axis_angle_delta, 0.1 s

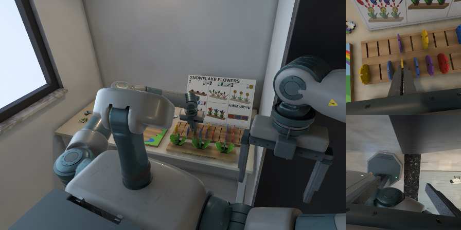R 186 -277 421, 0 0 -100, 0 -100 0, 128. L 774 153 49, 34 5 -94, 15 -99 0, 3. Base. Camera -216 -247 845, 74 40 -54, 44 -89 -5

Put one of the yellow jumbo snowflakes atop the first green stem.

right position: 0.0 0.0 0.0
left position: -0.3 0.1 4.2; rotation: 0.02 0.04 -1.00 2.0; gripper: 0.0
